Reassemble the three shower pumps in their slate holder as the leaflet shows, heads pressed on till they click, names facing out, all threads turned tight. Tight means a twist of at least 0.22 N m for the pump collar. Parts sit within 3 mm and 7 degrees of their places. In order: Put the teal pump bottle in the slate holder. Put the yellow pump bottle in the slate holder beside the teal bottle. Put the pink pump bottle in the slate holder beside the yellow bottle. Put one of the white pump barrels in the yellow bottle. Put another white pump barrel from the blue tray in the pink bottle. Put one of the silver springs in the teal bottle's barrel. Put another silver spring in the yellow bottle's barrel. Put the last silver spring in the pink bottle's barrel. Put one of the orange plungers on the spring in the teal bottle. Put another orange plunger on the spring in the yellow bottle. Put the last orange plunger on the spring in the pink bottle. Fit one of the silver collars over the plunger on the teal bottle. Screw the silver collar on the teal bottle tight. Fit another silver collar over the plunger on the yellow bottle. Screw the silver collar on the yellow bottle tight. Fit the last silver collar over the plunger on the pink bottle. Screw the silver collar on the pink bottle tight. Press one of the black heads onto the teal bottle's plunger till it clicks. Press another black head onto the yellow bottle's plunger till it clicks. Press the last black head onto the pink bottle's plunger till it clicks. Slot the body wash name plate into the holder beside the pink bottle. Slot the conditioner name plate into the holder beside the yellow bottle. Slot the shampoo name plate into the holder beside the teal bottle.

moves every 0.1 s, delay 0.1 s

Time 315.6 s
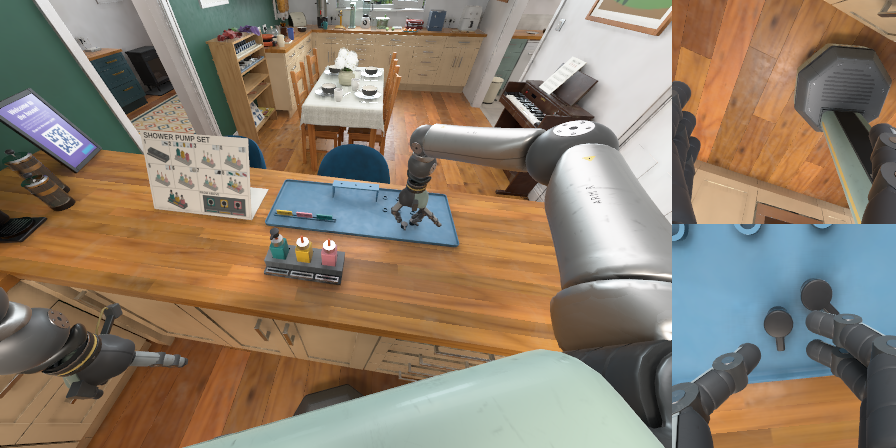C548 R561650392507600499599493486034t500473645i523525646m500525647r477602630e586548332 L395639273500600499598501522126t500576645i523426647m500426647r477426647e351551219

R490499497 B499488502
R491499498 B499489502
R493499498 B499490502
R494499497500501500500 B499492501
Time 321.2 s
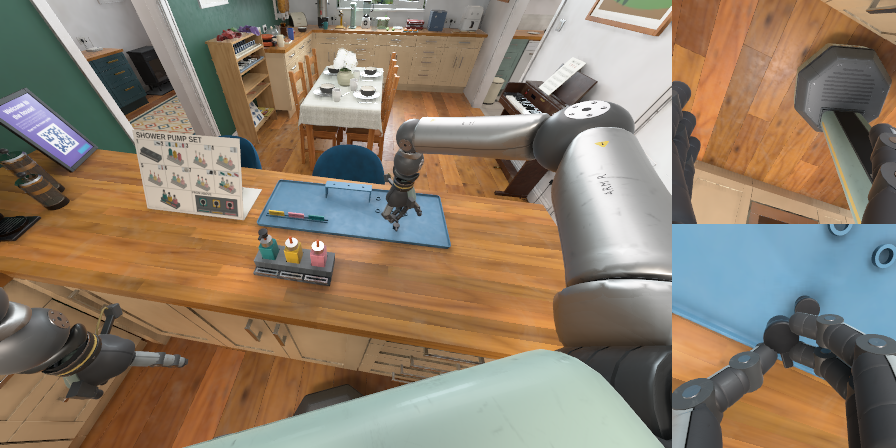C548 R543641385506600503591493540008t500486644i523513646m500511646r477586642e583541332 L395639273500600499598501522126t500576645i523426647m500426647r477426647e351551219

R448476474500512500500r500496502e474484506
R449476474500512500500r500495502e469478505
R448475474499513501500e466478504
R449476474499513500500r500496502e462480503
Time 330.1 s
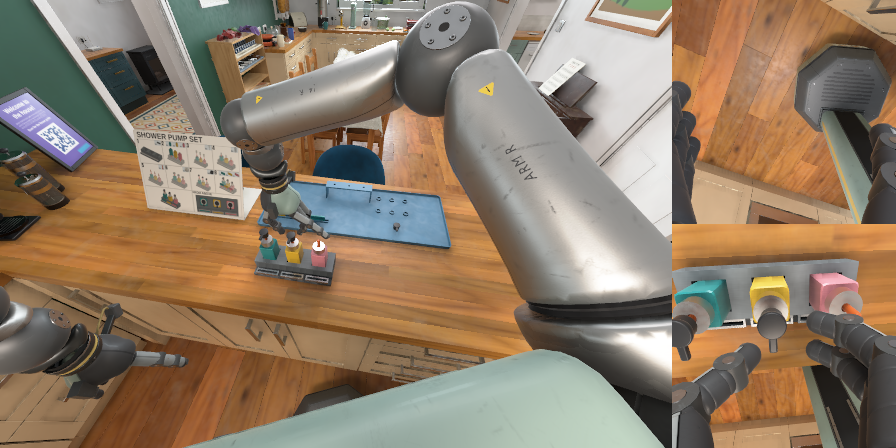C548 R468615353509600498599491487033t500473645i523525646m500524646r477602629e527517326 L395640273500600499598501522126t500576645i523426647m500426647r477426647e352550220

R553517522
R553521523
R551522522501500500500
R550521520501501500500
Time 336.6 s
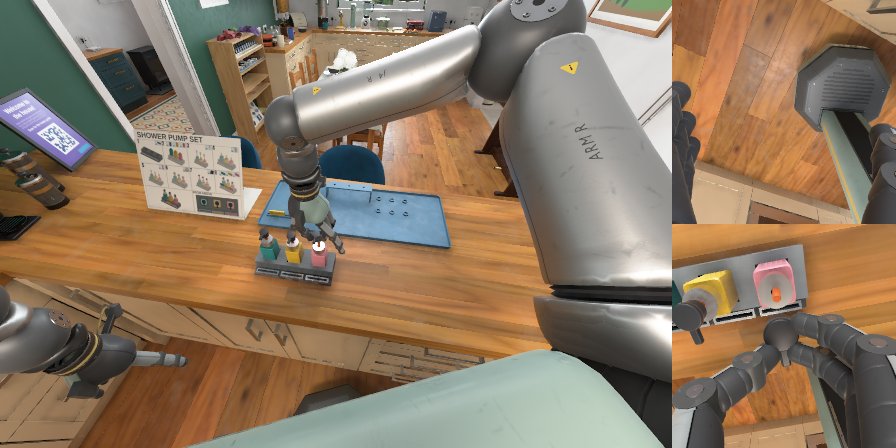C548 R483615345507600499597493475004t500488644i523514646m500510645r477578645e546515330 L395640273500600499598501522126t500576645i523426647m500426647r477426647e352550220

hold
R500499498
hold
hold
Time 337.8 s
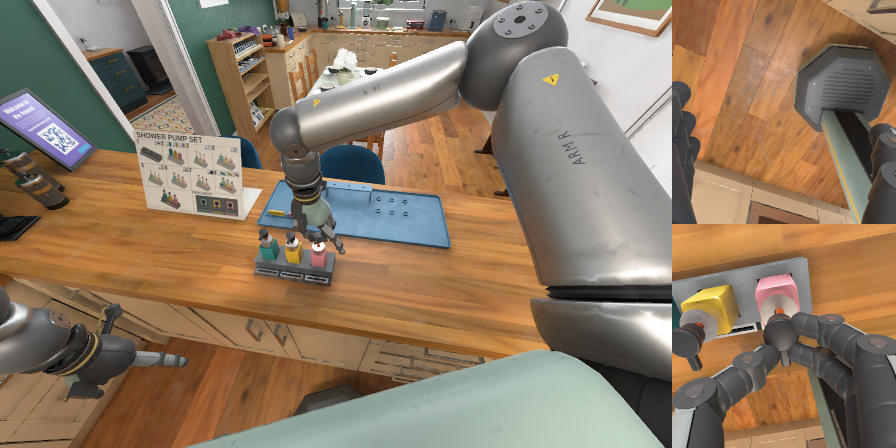C548 R483620348507600500597493475004t500488644i523514646m500510645r477578645e545518331 L395640273500600499598501522126t500576645i523426647m500426647r477426647e352551220

R502502499
hold
hold
hold
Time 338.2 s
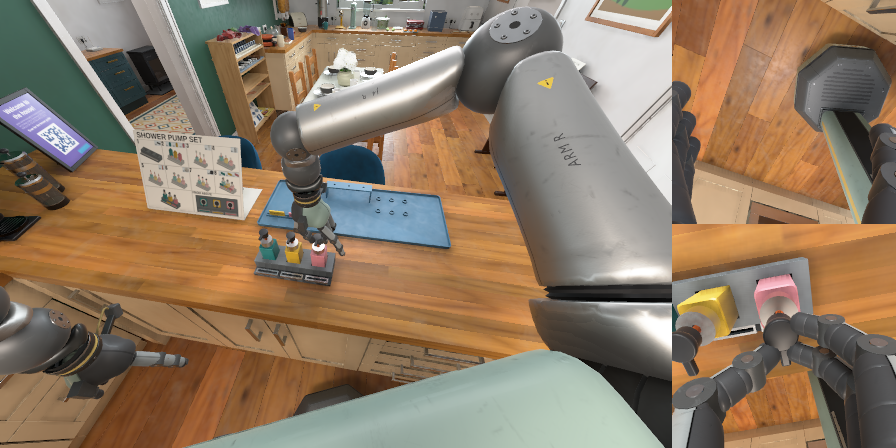C548 R483622348507600500597494475004t500488644i523514646m500510645r477578645e545519331 L395640273500600499598501522126t500576645i523426647m500426647r477426647e352551220

hold
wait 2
R501501499499500500500
R501502499497500500500
R501504499496499500500
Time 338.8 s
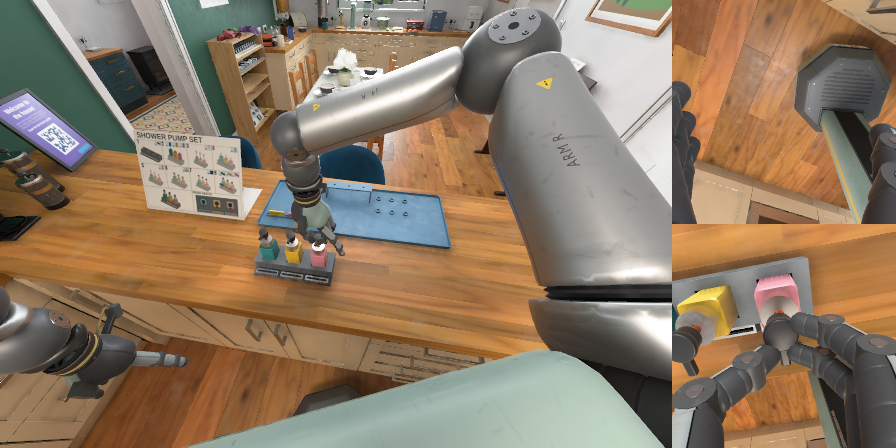C548 R483622348507600499597493475004t500488643i523514646m500510645r477578645e545519331 L395640273500600499598501522126t500576645i523426647m500426647r477426647e352551220

R502506499496499501500
R502508500497500501500
R502509500497500500500i500476488
Rt500523488i500475488m500483492
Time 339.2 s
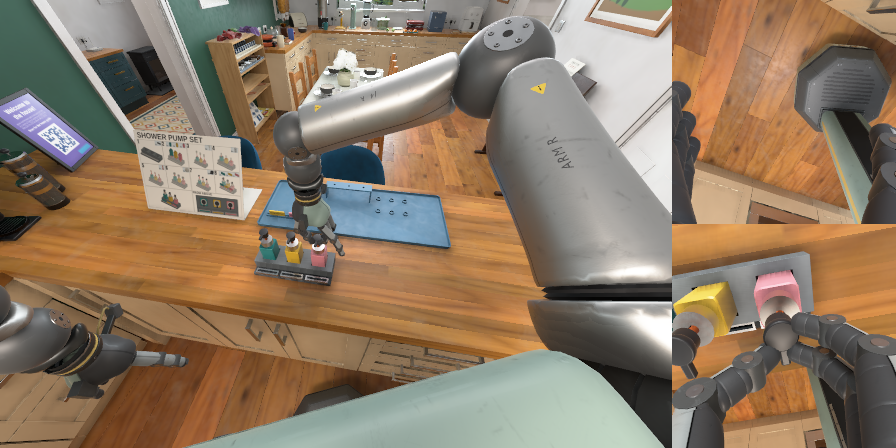C548 R483623349506600495597493476004t500488643i523514645m500510645r477578645e545521332 L395640274500600499598501522126t500576645i523426647m500426647r477426647e352551220

Rt500524487i500474487m500482491
R502501499500500500500
R502498498502500500500
R502496498503500500500
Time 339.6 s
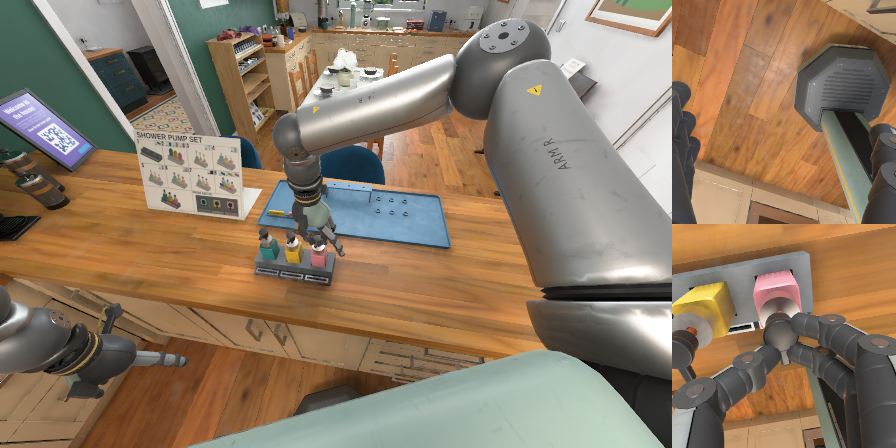C548 R483623348507600494597492476004t500488643i523514645m500510645r477578645e544521332 L395640273500600499598501522126t500576645i523426647m500426647r477426647e352550220

R502494498503500500500
R501494498
hold
hold
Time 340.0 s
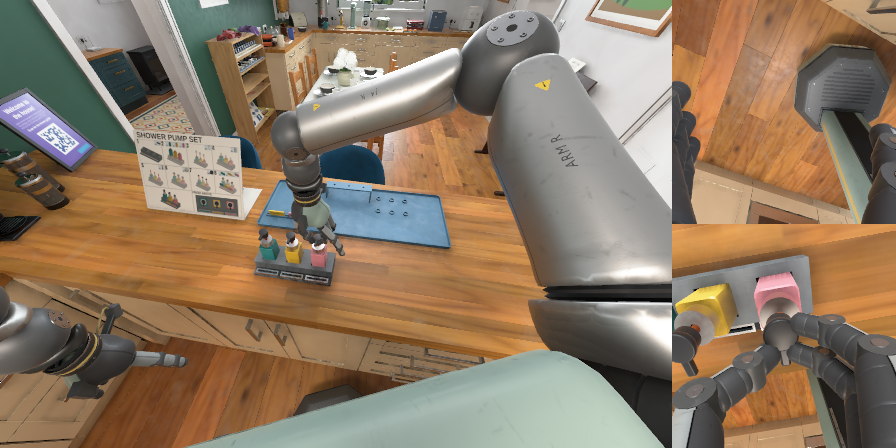C548 R483622348507600498597493476004t500488643i523514645m500510645r477578645e545520331 L395639273500600499598501522126t500576645i523426647m500426647r477426647e352551220

hold
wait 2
R502499499
R503499499
hold
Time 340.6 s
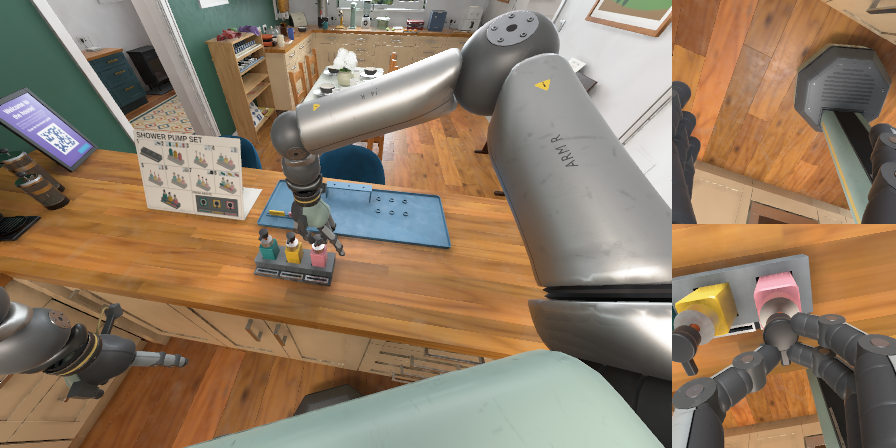C548 R483622348507600498597493476004t500488643i523514645m500510645r477578645e545520331 L395640273500600499598501522126t500576645i523426647m500426647r477426647e352551220

hold
hold
R501501499500499500500
R501502499500497500500
R502503499500496500500
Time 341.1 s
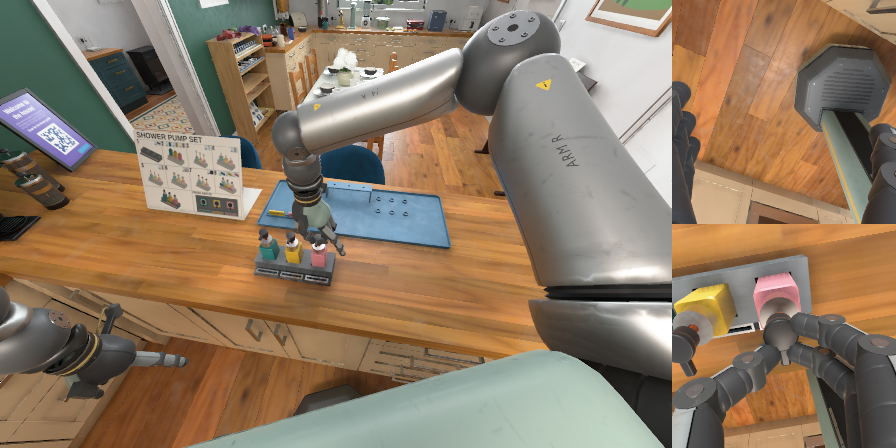C548 R484622348507600498597493477004t500488643i523514645m500510645r477578645e545520331 L395640273500600499598501522126t500576645i523426647m500426647r477426647e352551220

R502502499500497500500t500518491i500480491m500486494
Rt500506497i500493497m500495498
Rt500499500i500501500m500501500
hold
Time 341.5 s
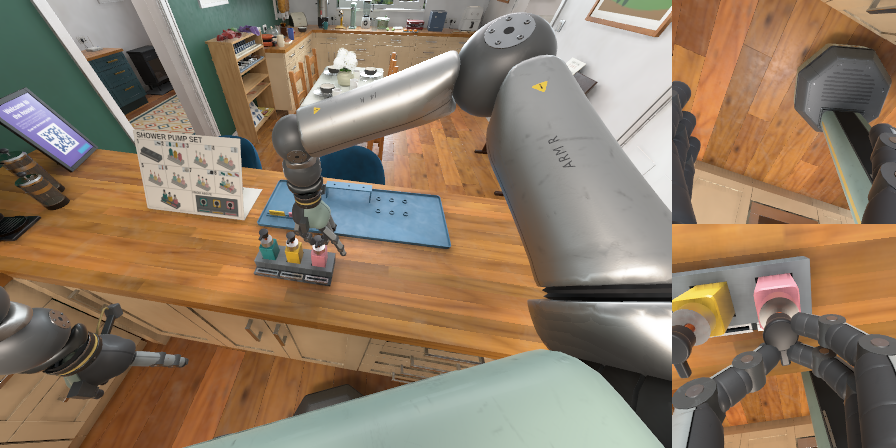C548 R484623348507600498598493481005t500487644i523514646m500510645r477578645e544520332 L395640273500600499598501522126t500576645i523426647m500426647r477426647e352551220

Rm500501500
Rt500500499i500500499m500501500
Rt500498500i500502500m500503500
Rt500492500i500507500m500510500r500508496
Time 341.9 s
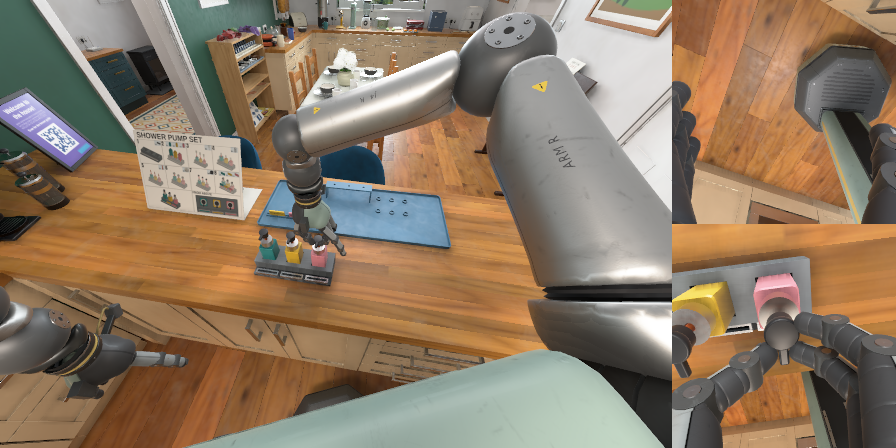C548 R484623348507600498598493481008t500486644i523517646m500512646r477578645e544520332 L395640273500600499598501522126t500576645i523426647m500426647r477426647e352551220

Rt500486501i500511501m500513501r500514492
Rt500489501i500508501m500510501r500514492
Rt500494501i500504501r500513491
Ri500499500r500512492
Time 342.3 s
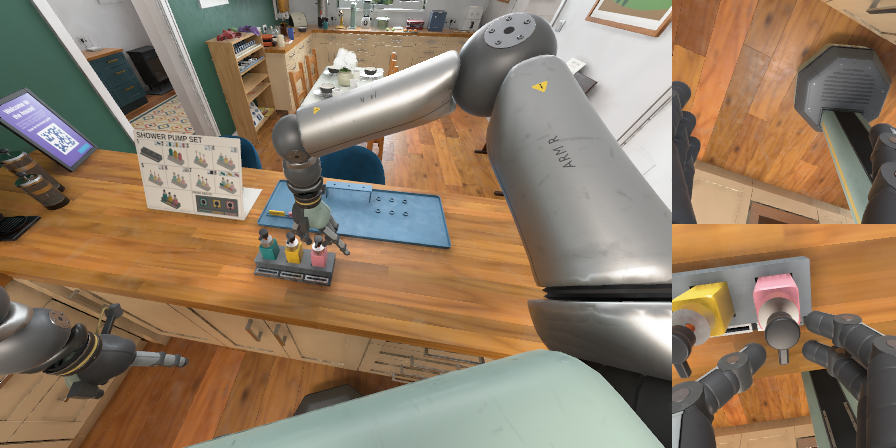C548 R484623348507600498598493480029t500476644i523526646m500523646r477589639e544520332 L395640273500600499598501522126t500576645i523426647m500426647r477426647e352551220

Ri500499500r500509493
Rr500506495
hold
hold
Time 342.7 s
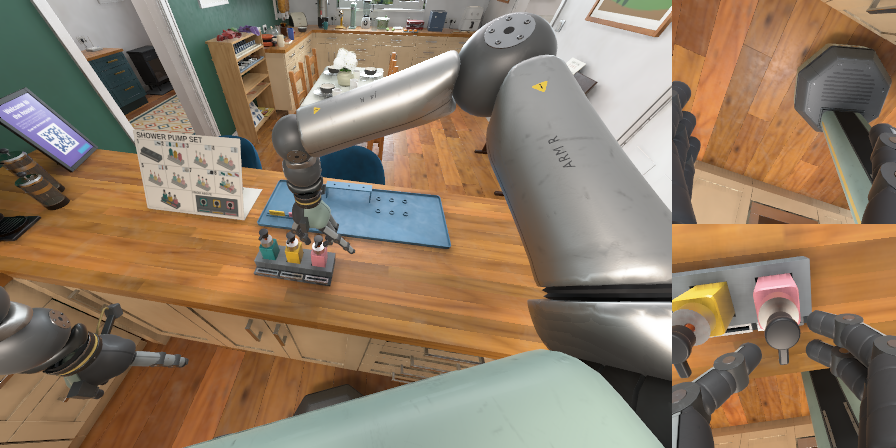C548 R484623348507600498598493480033t500474645i523525647m500524647r477601631e544520332 L395640273500600499598501522126t500576645i523426647m500426647r477426647e352551220

R502500500501499500500
R503501501t500502500i500498500m500498500
R503500501501500501500t500505500i500495500m500495500
Rt500508500i500491500m500492500
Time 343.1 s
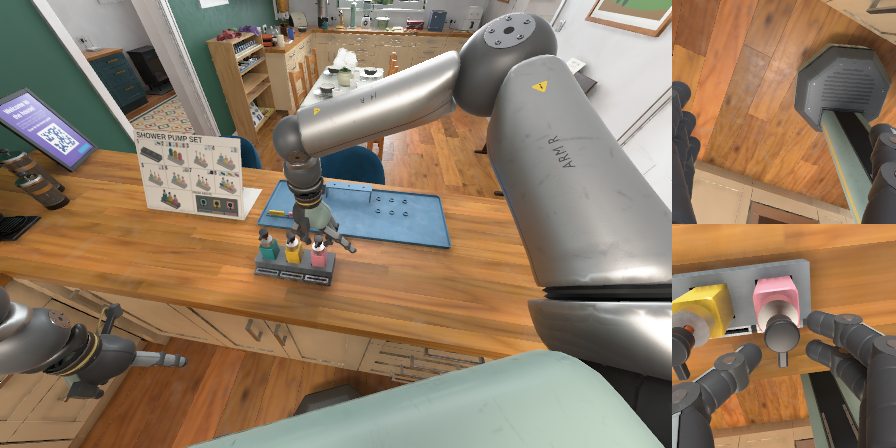C548 R484624348507600499598493481031t500474645i523524647m500524647r477602629e545520332 L395640273500600499598501522126t500576645i523426647m500426647r477426647e352551220

Rt500510500i500489500m500495500
Rt500505500i500495500m500495500
Rt500505500i500495500m500495500
Rt500502499i500498499m500498499r500499501
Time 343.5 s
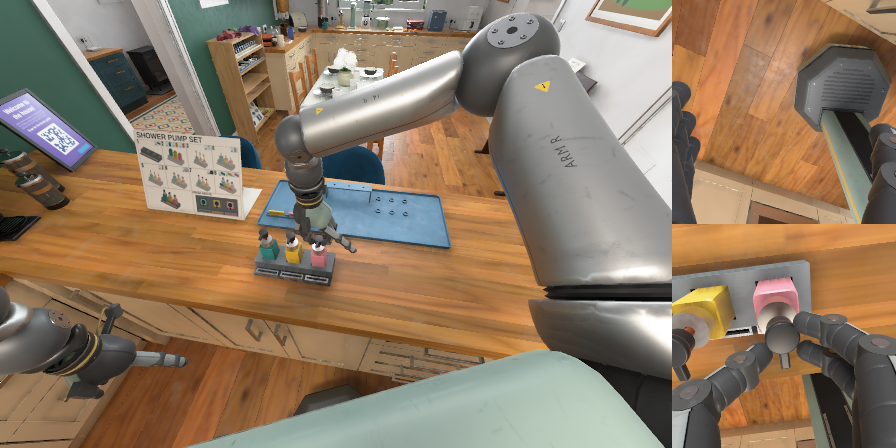C548 R484623349506600499598494481017t500482645i523516647m500517647r477602629e545520332 L395640273500600499598501522126t500576645i523426647m500426647r477426647e352551220

Rt500503498i500497498m500498499r500495504
Ri500497498r500494505
R502500499500498500500t500505499i500495499m500497500r500494505
R502500499500496500500r500494505
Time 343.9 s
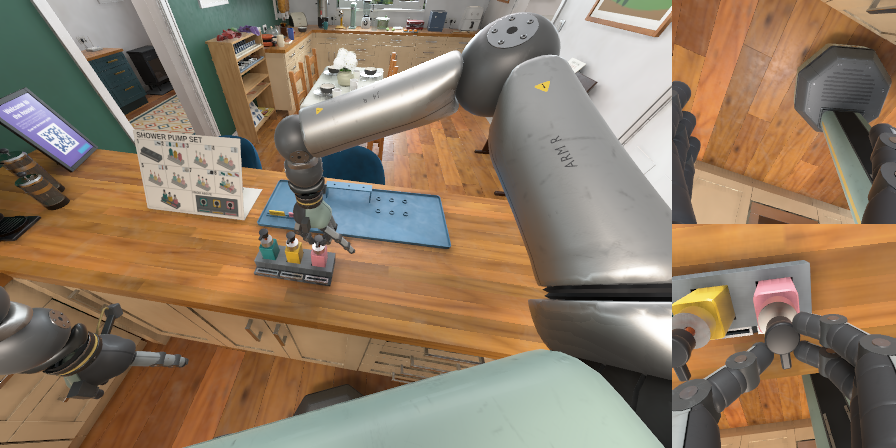C548 R484624349506600499598494481014t500483644i523515646m500515646r477598633e545520332 L395640273500600499598501522126t500576645i523426647m500426647r477426647e352551220

R501499499500495500500m500497499r500493505
R502499499500496500500t500503499i500497499m500498499r500496503
Rt500501499i500499499m500500499r500501499
Rt500500499i500501500m500501500r500504497
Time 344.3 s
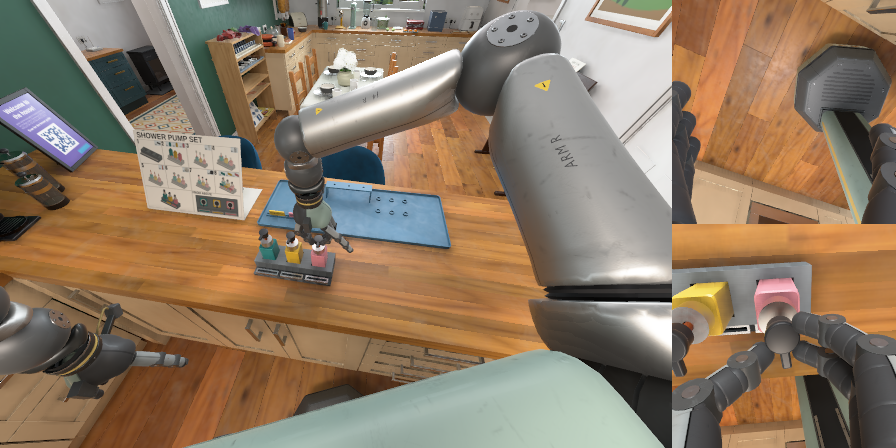C548 R484624349507600499599493487013t500483645i523515647m500514646r477591638e545520332 L395640273500600499598501522126t500576645i523426647m500426647r477426647e352551220

Rt500499500m500501500r500504497
Rt500499500i500501500m500501500
Rt500498500i500501500m500502500
Rt500496500i500503500m500504500
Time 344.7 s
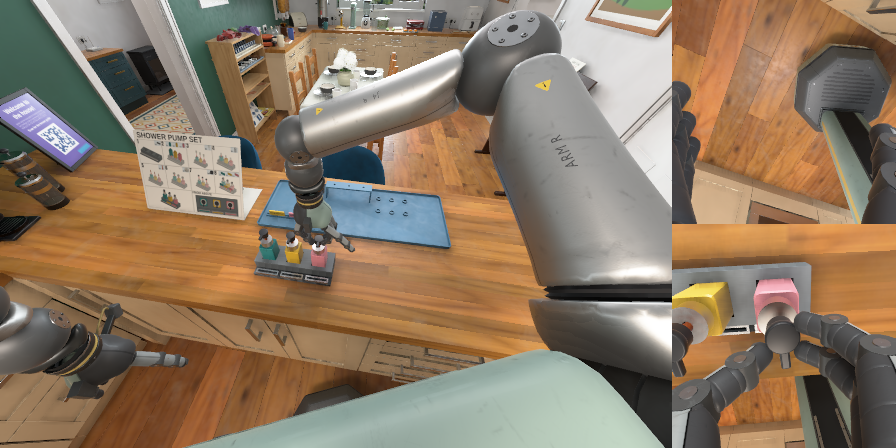C548 R485624349507600499599493487016t500482645i523517647m500516646r477595635e545520331 L395640273500600499598501522126t500576645i523426647m500426647r477426647e352551220

Rt500492500i500507500m500507501r500503498
Ri500508500m500508501r500505496
Rm500506500r500505496
Rr500504497
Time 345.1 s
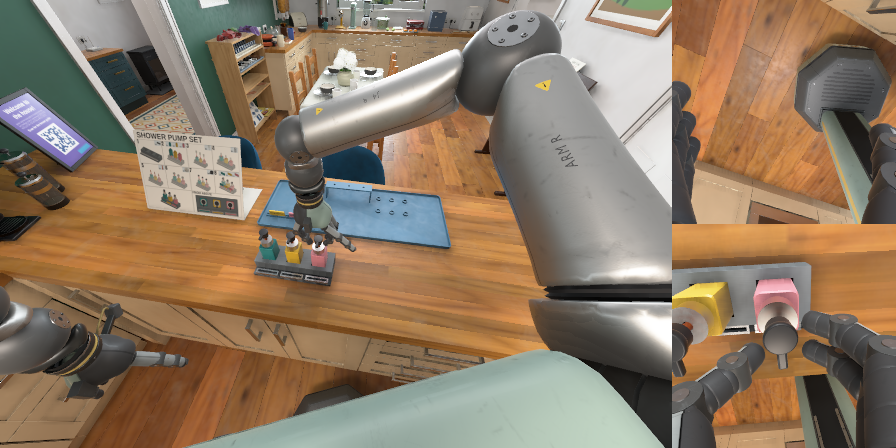C548 R485624349507600499599493487029t500475645i523523647m500523647r477599632e545520331 L395640273500600499598501522126t500576645i523426647m500426647r477426647e352551220

hold
Rt500499500r500501499
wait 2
R501495499r500503498
R501490499
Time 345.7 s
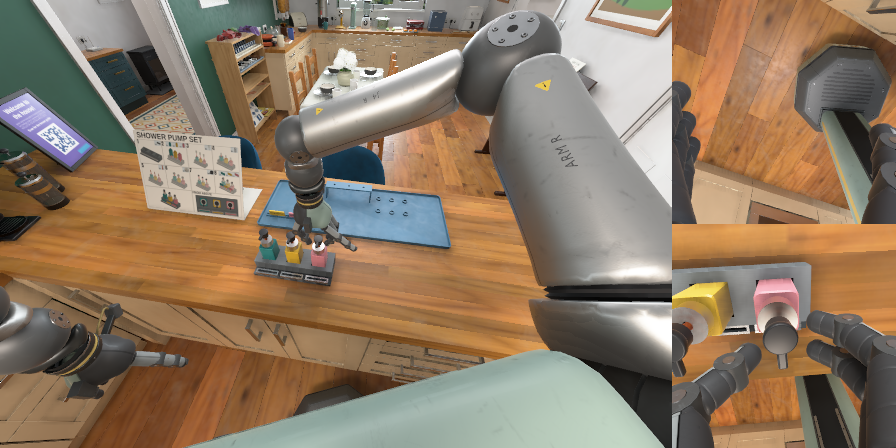C548 R485624349507600499599493487033t500474645i523525647m500525646r477600631e545520331 L395640273500600499598501522126t500576645i523426647m500426647r477426647e352551220

R501481499r500502498
R501473499500499500500
R501469499
R502470499
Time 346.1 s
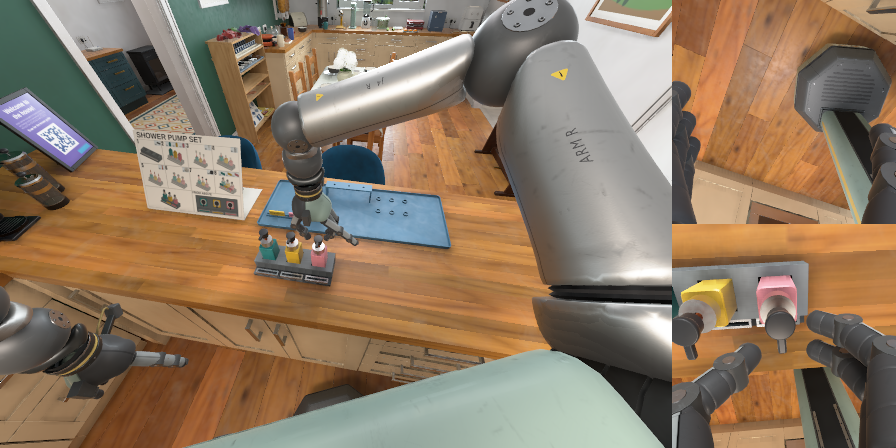C548 R484616349507600499599493488034t500473645i523525647m500525646r477603629e546516330 L395640273500600499598501522126t500576645i523426647m500426647r477426647e352551220

R502478499
R502486499
R501493499
hold
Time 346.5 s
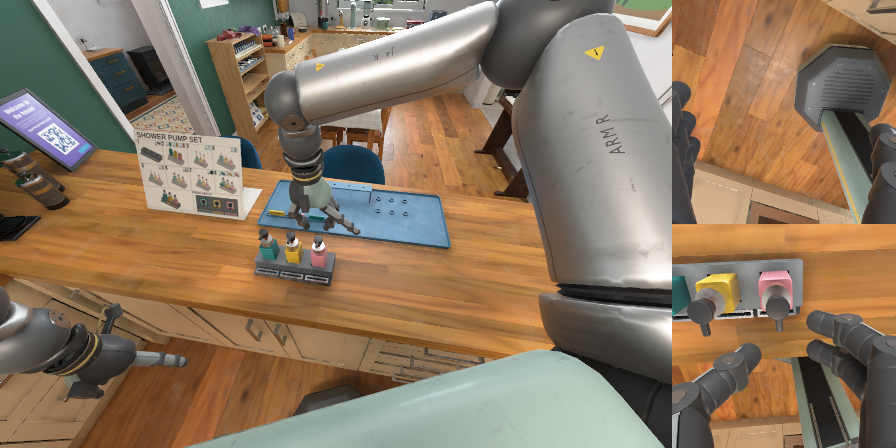C548 R484607349507600499599493488034t500473645i523525647m500525646r477603629e547511327 L395640273500600499598501522126t500576645i523426647m500426647r477426647e352551220

hold
hold
B500501499
B499506497
